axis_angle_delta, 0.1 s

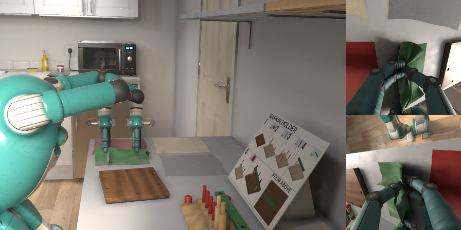R 329 119 38, -1 -41 -91, 5 91 -41, 0, tips 0 -6 144, 12 3 146, -12 3 146. L 463 112 38, -2 -41 -91, -4 -91 41, 0, tips 0 6 145, 12 -5 146, -12 -5 146. Base. Camera 310 -1509 559, 18 96 -22, 98 -18 3

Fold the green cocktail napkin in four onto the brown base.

right position: 0.0 0.9 -0.7; rotation: -0.84 0.54 -0.07 0.4; thumb: 0.0 3.3 -2.4; index: 0.0 -2.7 -1.7; middle: 0.0 -2.9 -1.9
left position: 0.0 1.0 -0.6; rotation: -0.89 0.00 0.46 0.6; thumb: 0.0 -3.5 -2.7; index: 0.0 2.9 -1.8; middle: 0.0 2.7 -1.7
base: 0.0 0.0 0.0
